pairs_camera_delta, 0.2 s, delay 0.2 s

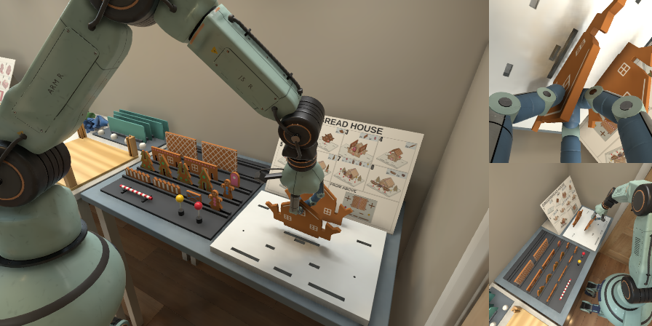R 141 102 683, 14 70 70, 49 -66 57, 4, tips 0 -14 146, 6 4 144, -7 4 144. Base. Camera 573, 1 -87 -49

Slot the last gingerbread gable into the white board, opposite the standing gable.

position x=+2 y=+12 z=+3 rotation rx=-0.2 ry=+0.2 rz=-0.1 grip=-4 thumb thumb_x=+0 thumb_y=+18 thumb_z=-10 index index_x=-8 index_y=-12 index_z=-7 middle middle_x=+8 middle_y=-11 middle_z=-7 | base forward=+0 left=+0 turn_left=+0.0
